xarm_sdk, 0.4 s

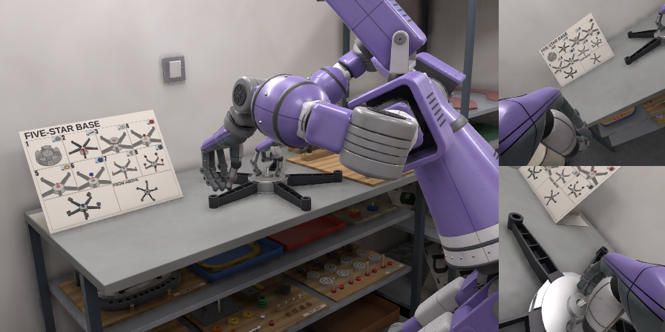R 573 -241 52, 0 1 -100, 99 14 0, 48, tips 15 16 124, 24 80 125, 6 79 125, -10 40 63. L 380 338 222, 0 0 -100, -97 24 0, 0, tips 14 -41 123, 22 -50 125, 4 -50 125, -13 -51 122. Base. Camera -179 1252 582, 46 -84 -29, -88 -47 -4
right.set_servo_cartesian([573.2, -240.7, 52.4, -179.9, -0.5, 98.2])
right.set_gripper_position(428)
right.move_thumb(15.5, 16.2, 124.2)
right.move_index(23.7, 79.9, 125.4)
right.move_middle(6.0, 79.2, 124.9)
right.move_ring(-9.8, 40.2, 62.6)
left.set_servo_cartesian([379.9, 338.0, 222.2, 179.9, 0.1, -103.8])
left.set_gripper_position(0)
left.move_thumb(14.0, -41.2, 123.2)
left.move_index(21.7, -50.2, 125.4)
left.move_middle(4.2, -49.7, 125.0)
left.move_ring(-13.0, -51.1, 121.7)
base.move(0.0, 0.0, 0.0)

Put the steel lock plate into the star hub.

right.set_servo_cartesian([573.2, -241.0, 77.6, -179.9, -0.5, 98.2])
right.set_gripper_position(400)
right.move_thumb(15.3, 16.3, 124.3)
right.move_index(23.8, 76.9, 125.2)
right.move_middle(6.0, 76.8, 125.6)
right.move_ring(-9.8, 40.0, 65.5)
left.set_servo_cartesian([380.0, 337.9, 222.2, 179.9, 0.1, -103.8])
left.move_thumb(14.9, -43.5, 122.5)
left.move_index(21.3, -47.6, 124.7)
left.move_middle(4.3, -48.6, 124.4)
left.move_ring(-13.0, -51.0, 121.7)
base.move(0.1, -0.3, 0.0)
